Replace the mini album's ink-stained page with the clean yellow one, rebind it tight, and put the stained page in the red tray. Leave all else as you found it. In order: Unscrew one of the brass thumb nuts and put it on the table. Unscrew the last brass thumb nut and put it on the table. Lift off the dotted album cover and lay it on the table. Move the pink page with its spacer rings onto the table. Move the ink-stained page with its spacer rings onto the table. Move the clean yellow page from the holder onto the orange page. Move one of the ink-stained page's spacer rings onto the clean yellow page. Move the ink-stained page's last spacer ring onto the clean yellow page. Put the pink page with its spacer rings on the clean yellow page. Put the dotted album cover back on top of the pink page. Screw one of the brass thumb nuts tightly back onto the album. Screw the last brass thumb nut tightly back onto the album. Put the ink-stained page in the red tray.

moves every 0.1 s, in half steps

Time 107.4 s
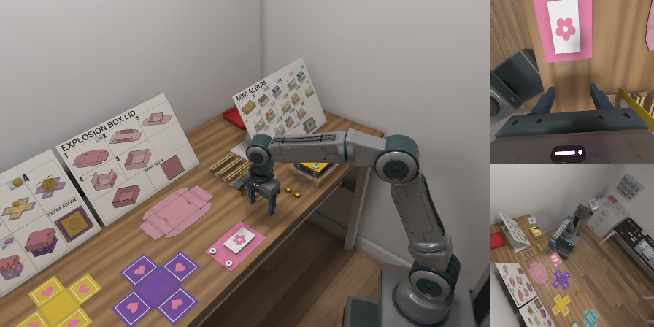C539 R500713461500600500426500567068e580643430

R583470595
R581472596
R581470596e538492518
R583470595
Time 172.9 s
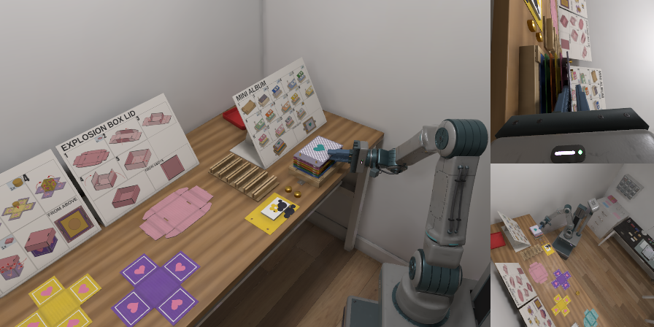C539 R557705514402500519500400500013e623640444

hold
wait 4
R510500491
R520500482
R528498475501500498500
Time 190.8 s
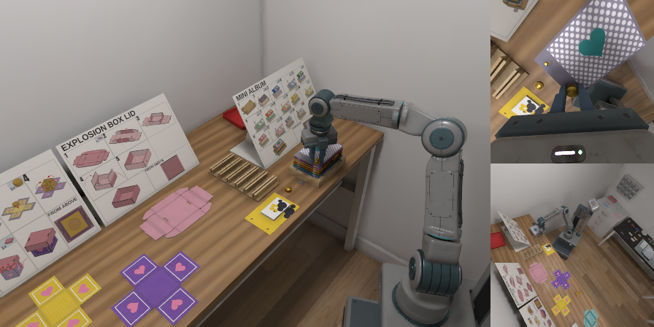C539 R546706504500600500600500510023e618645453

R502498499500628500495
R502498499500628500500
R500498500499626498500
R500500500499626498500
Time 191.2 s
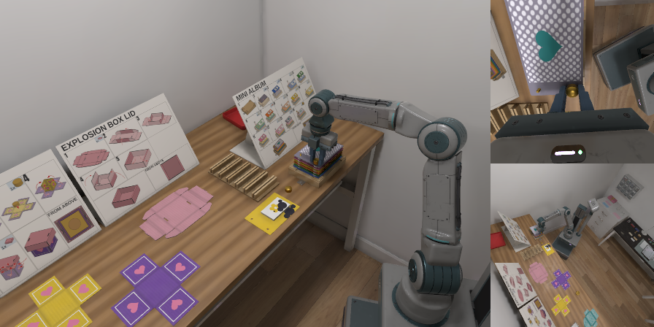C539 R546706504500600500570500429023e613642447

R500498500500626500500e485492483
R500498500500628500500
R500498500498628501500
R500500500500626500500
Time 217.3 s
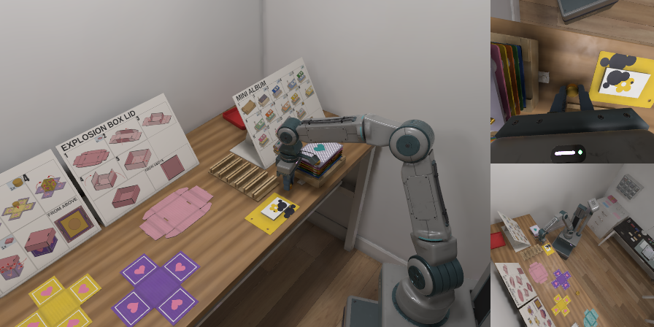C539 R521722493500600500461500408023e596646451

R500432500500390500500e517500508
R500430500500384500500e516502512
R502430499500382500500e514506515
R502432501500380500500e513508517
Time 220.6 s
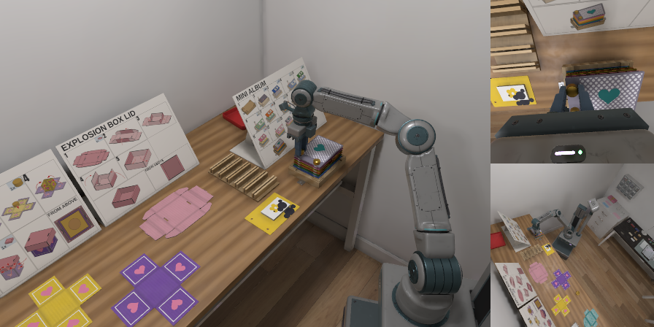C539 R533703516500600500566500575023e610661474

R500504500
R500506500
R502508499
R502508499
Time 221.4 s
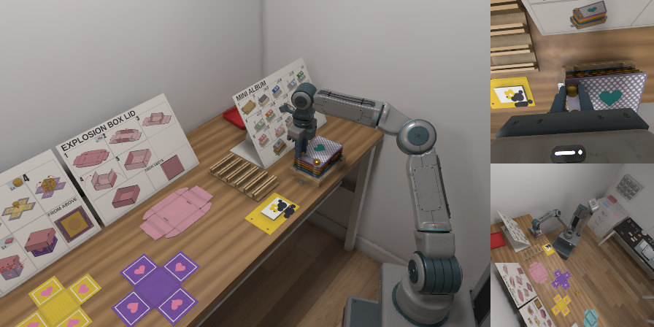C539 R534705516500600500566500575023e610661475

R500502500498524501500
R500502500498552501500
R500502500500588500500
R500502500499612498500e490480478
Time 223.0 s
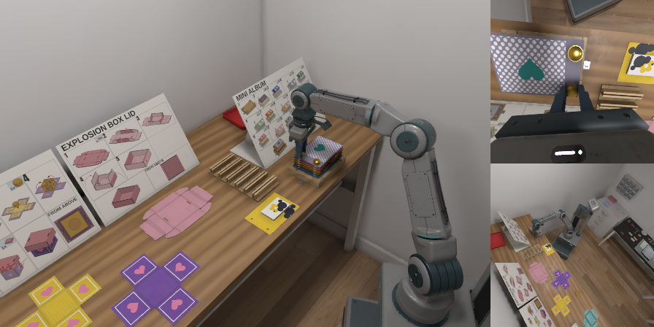C539 R534705516500600500438500422023e600649458

R500500500499626498500
R500500500500626500500
R500500500500628500500e489496489
R500500500500628500500
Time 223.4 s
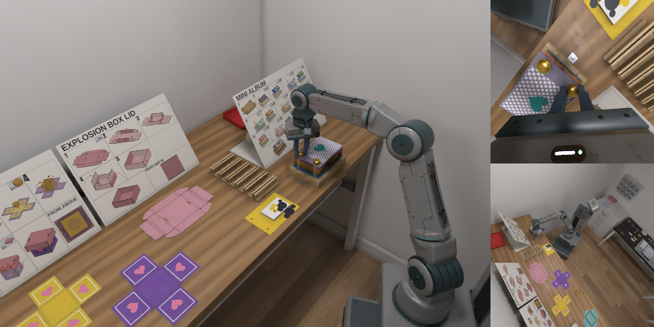C539 R534706515500600500400500498023e597647454

R500500500498626501500
R500500500500626500500
R500500500500626500500
R500500500500628500500
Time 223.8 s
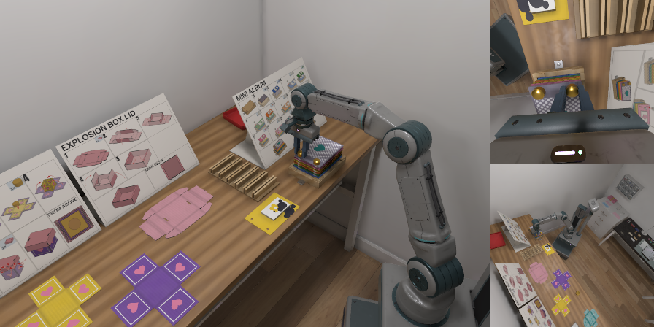C539 R534706516500600500435500576023e593647451

R500500500500628500500
R500500500500622500500e492498492
R500500500500602500500
R500500500500572500514
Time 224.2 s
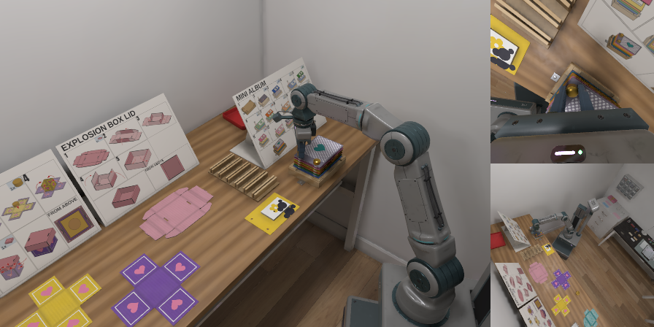C539 R534706516500600500507500600024e591646449

R500500500500518500500
R500500500500464500500
R500500500500418500500
R500500500500390500500
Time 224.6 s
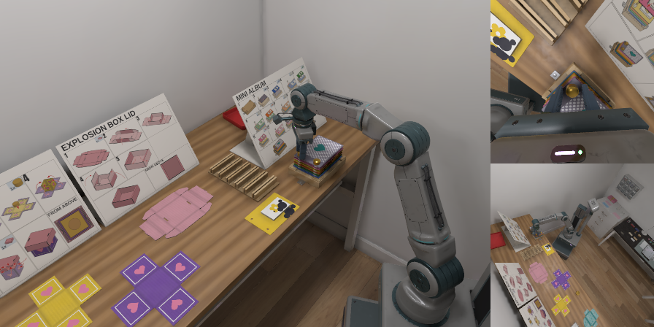C539 R533706515500600500477500597037e591646449

R500500500500376500500
R500500500500372500500e519504516
R500500500500372500500
R502500501500374500500
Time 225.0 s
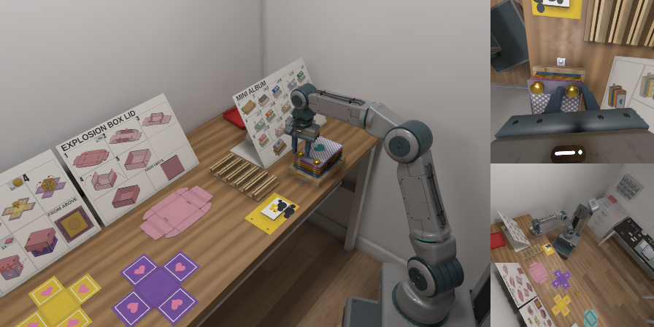C539 R534706516500600500410500544037e594647452

R500500500500374500500
R499500498500374500500
R500500500500372500500e517506518
R500500500500372500500
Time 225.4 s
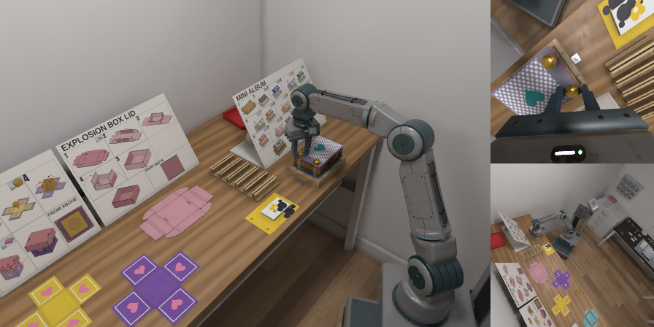C539 R533706515500600500409500458037e597648455

R501500502500374500500
R500500500500374500500
R500500500500374500500e520510519
R500500500500372500500
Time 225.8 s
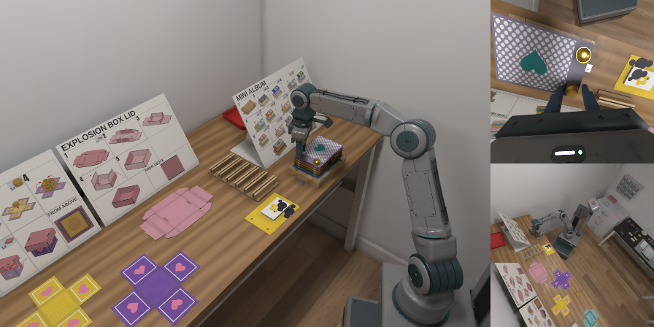C539 R533706516500600500475500403037e600649459

R500502500500372500500
R499500498500374500500
R500500500501374502500e521514523
R500500500501374502500
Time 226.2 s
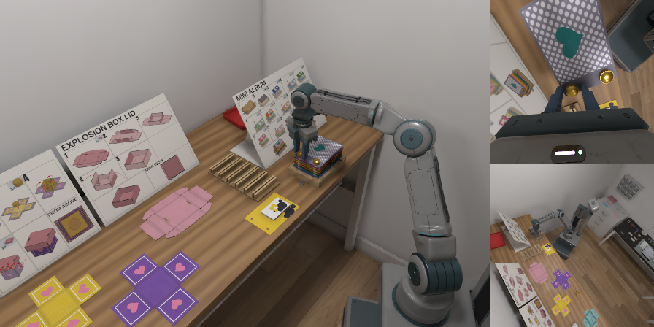C539 R533706516500600500559500419037e604652463

R500500500500374500500
R499500498500374500500e518518526
R500500500501372502500
R502502501501372502500
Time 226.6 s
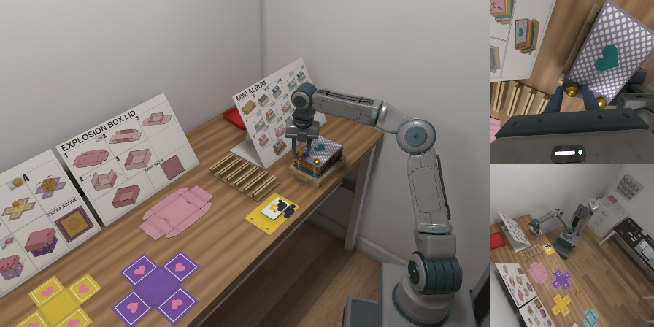C539 R534706516500600500599500484037e607655468

R499502498500374500500e514524529
R498500499500378500500
R500500500500398500500
R500500500501424502500
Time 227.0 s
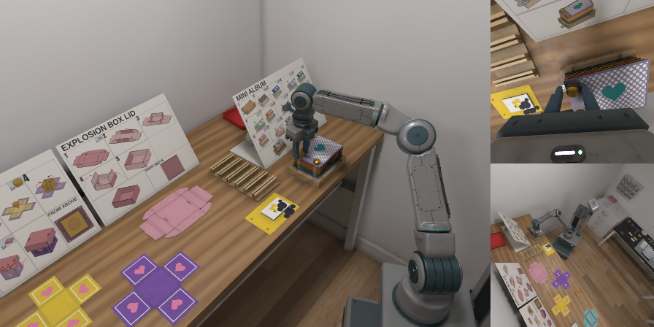C539 R533706515500600500575500566037e610660474

R500500500500458500500
hold
hold
hold
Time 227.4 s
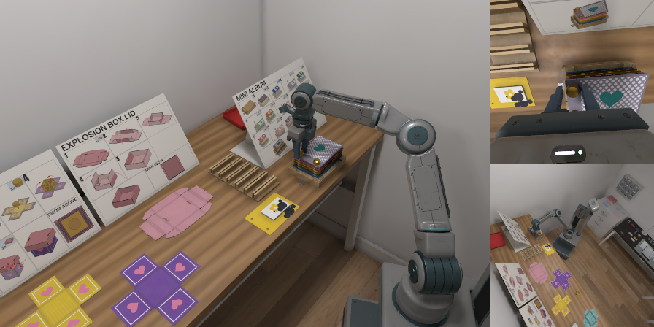C539 R533706516500600500566500575037e610661475

R500500500500526500481
R500500500500554500500
R502498499500588500500e495484483
R502498499500610500500
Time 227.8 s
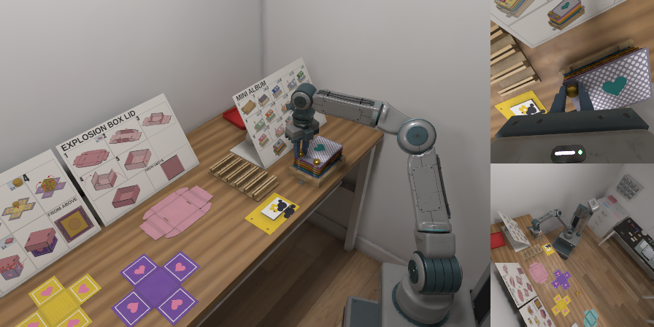C539 R534706516500600499592500540023e609659473

R500498500500624500500
R499498498500626500500
R500498500500626500500e484480473
R500498500499626498500
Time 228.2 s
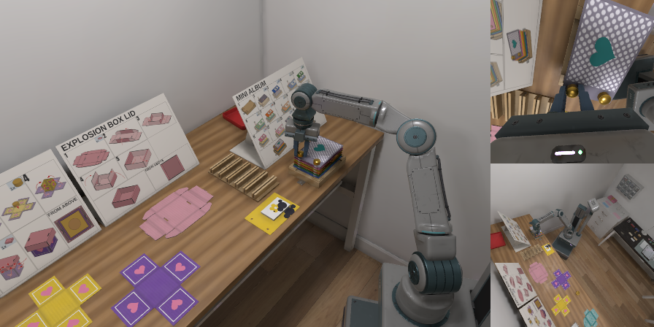C539 R534706516500600500589500455023e607654467

R500498500499628498500
R500498500500628500500
R502498499500626500500e486486479
R502498499499626498500
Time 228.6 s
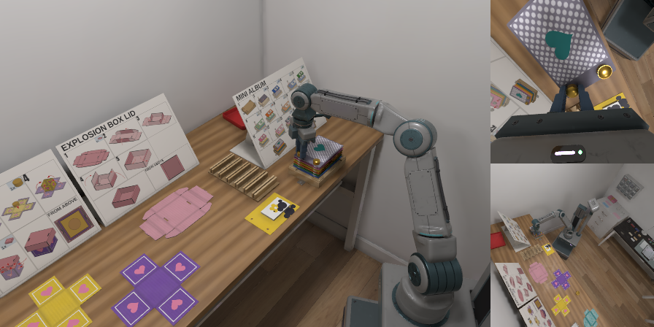C539 R533706516500600500522500402023e603651462

R500498500498626499500
R500498500500628500500
R500498500500628500500
R499498498500628500500e487494485
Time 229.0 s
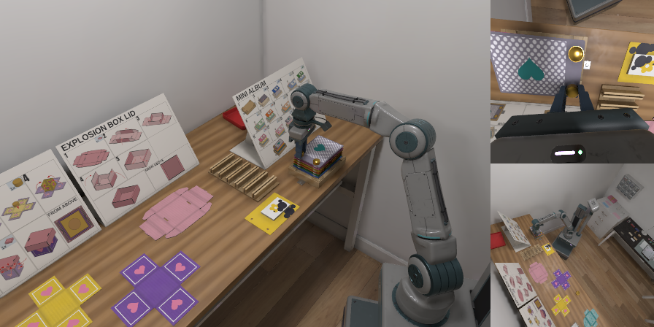C539 R533706516500600500438500422023e599648457

R500498500498626501500
R502498499498626501500
R500498500498626501500
R500500500500628500500
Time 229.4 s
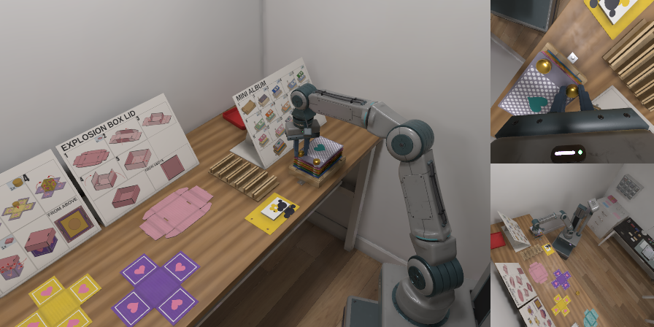C539 R533706516500600500400500498023e596647454

R500500500500628500500
R502498499500628500500e490496488
R500498500500626500500
R500498500500626500500
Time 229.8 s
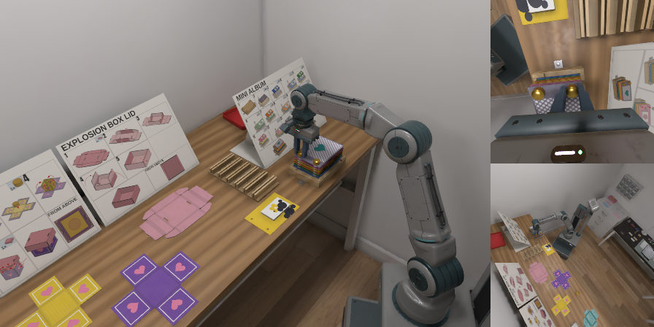C539 R534706516500600500435500576023e594647452

R500498500500626500500
R500498500500624500500
R500498500500602500500
R500498500500572500514
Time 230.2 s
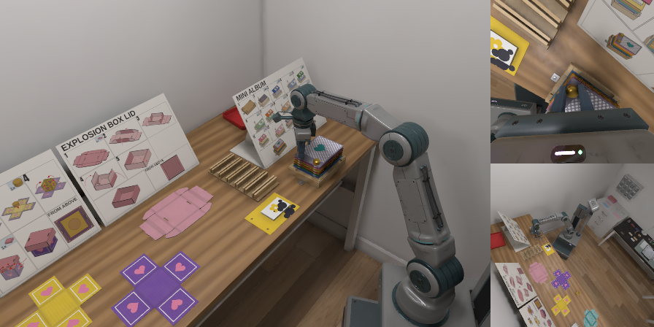C539 R533706516500600500507500600023e590646449

R502498499500518500500
R501498498500464500500e510500507
R500500500500416500500
R500500500500390500500
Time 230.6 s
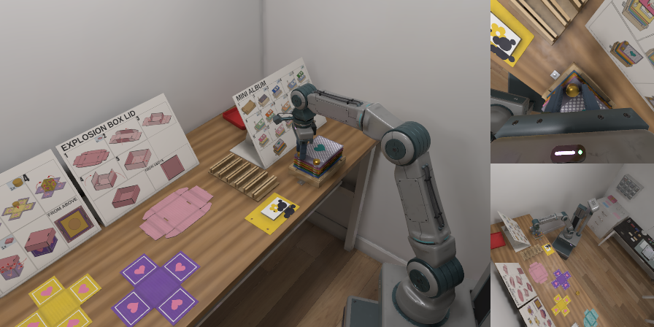C539 R534706516500600500477500597037e592646450

R500500500500376500500
R500500500500374500500
R500502500500372500500
R500502500500372500500e519504517
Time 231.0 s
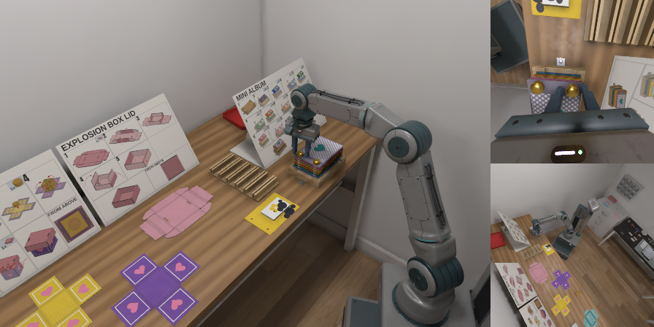C539 R533706516500600500410500544037e594647452

R500500500500372500500
R501500502500374500500
R499500498500374500500
R499500498500374500500
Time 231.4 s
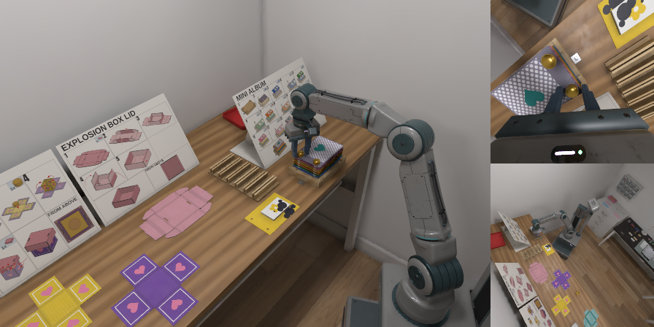C539 R534706516500600500409500458037e597648455

R502500499500374500500e520508519
R500500500500374500500
R500500500500372500500
R498500501500372500500
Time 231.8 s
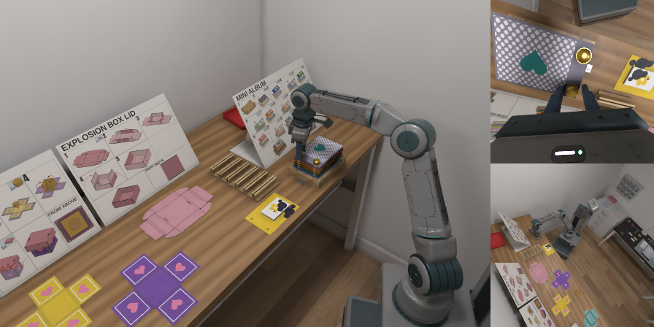C539 R533706515500600500475500403037e601649459

R500500500500374500500e519510522
R502500499501374502500
R500500500501374502500
R500502500502372499500
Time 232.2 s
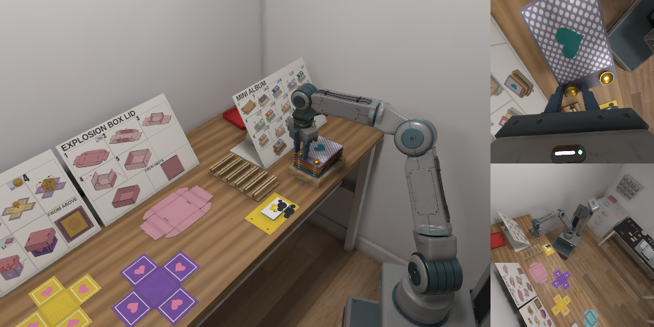C539 R534706516500600500559500419037e604651463

R500500500502372499500e518520526
R500500500500374500500
R500500500500374500500
R498500499500374500500
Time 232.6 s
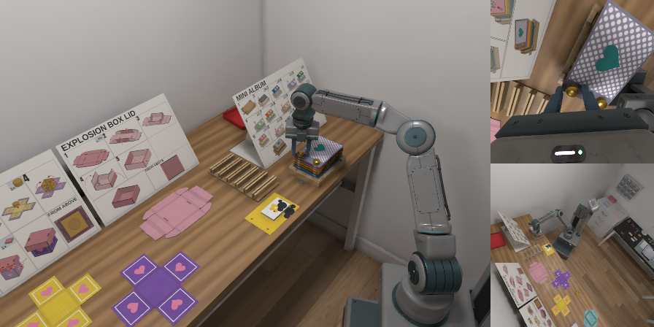C539 R533706516500600500600500495037e607655468

R501500498500374500500e517524531
R500502500500378500500
R500502500501398502500
R498500501501424502500
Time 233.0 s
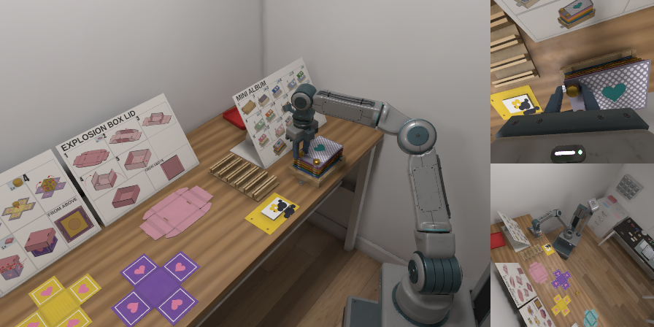C539 R533706515500600500575500566037e610660473

R500500500500458500500
hold
hold
R500498500500500500500
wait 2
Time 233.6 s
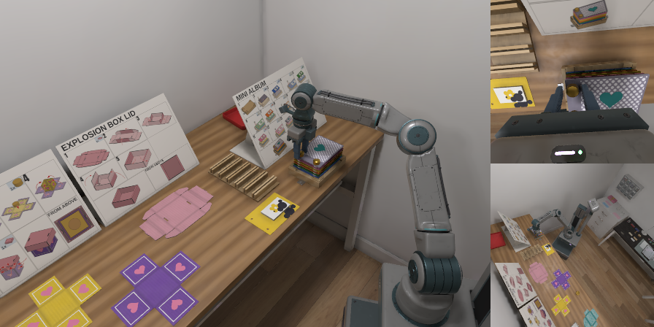C539 R533706516500600500566500575037e610661475

R500500500500526500481
R502500499500554500500
R499500498500586500500
R500500500498610501500e490480480
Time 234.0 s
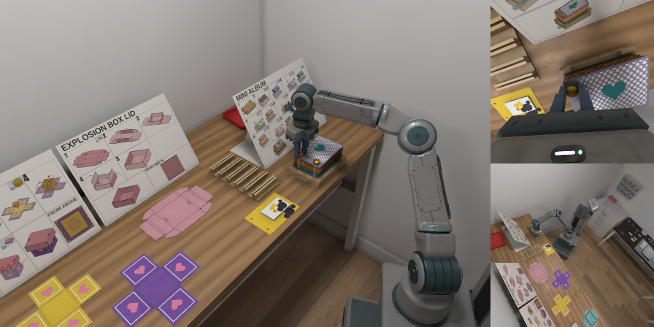C539 R534706516500600500587500549024e610658472

R500498500500624500500
R500498500499628498500
R500498500499628498500
R500498500499626498500e485484475
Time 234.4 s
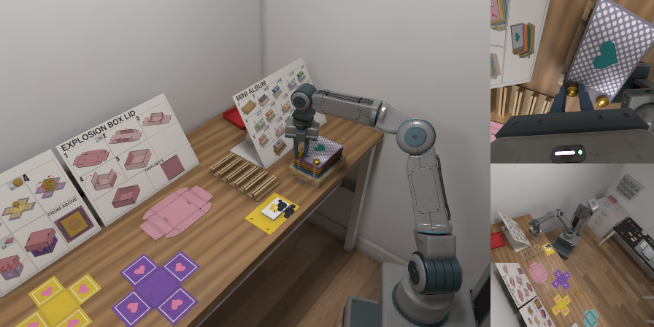C539 R533706516500600500597500475023e606654467

R502498499500626500500
R502498499500626500500
R502498499499628498500
R500498500498628499500e483492482
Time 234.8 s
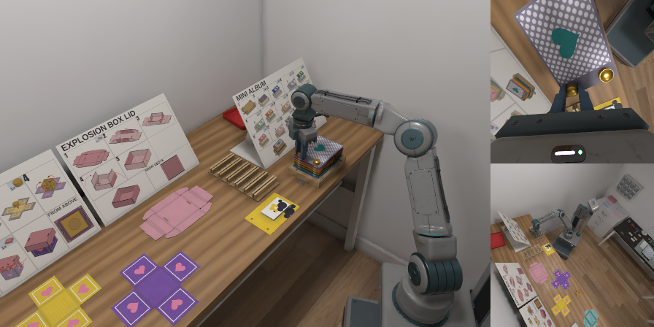C539 R533706515500600500532500405023e603650461

R500498500499626498500
R502498499500626500500
R500498500500626500500
R500498500498628501500
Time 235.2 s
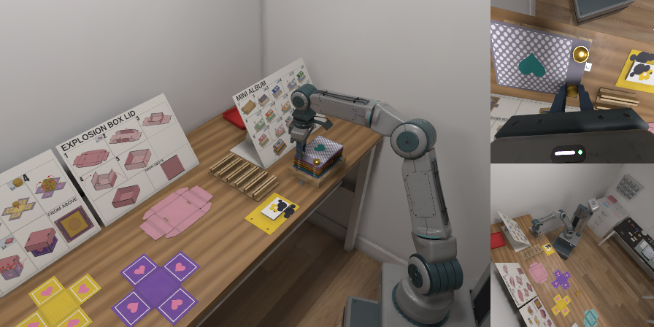C539 R534706516500600500447500415023e600648457

R500500500498628501500e486496487
R501498498500626500500
R500498500498626501500
R500498500498628501500
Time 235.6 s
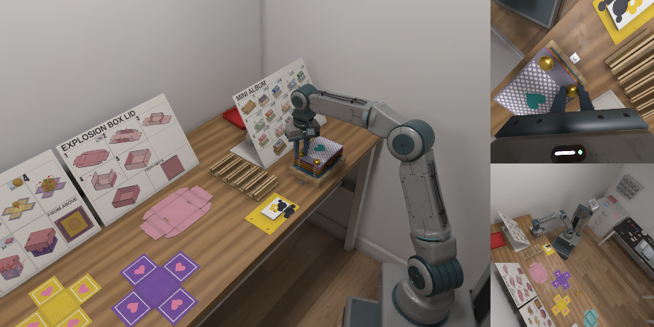C539 R534706516500600500401500487023e597647454

R500498500500628500500
R500498500500626500500e489496489
R500498500500626500500
R500498500500626500500
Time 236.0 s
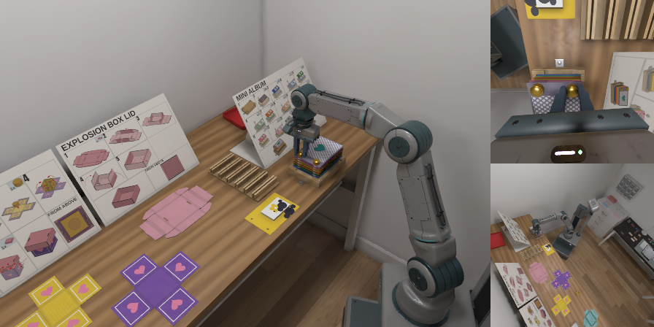C539 R534706516500600500427500569023e594647451

R499498498500628500500
R500498500498624501500
R500498500498602501500
R500498500500572500514
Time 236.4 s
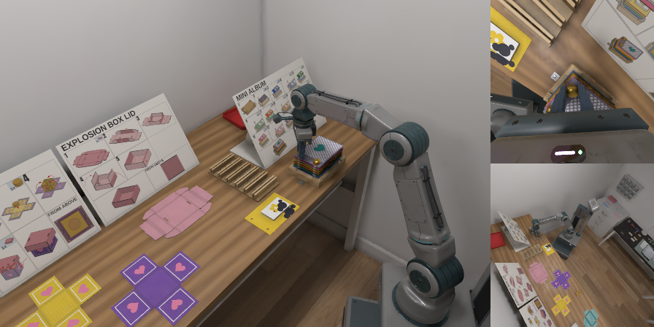C539 R534706516500600499502501600023e590646449

R502498499500518500500e504498501
R502498499500464500500
R502502499500416500500
R498502499500388500500
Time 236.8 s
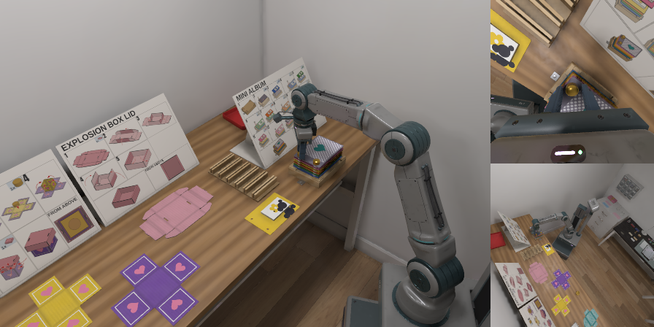C539 R534706516500600500487500599037e591646449

R500500500500376500500
R501500502500374500500e517504516
R500500500500374500500
R500500500500374500500
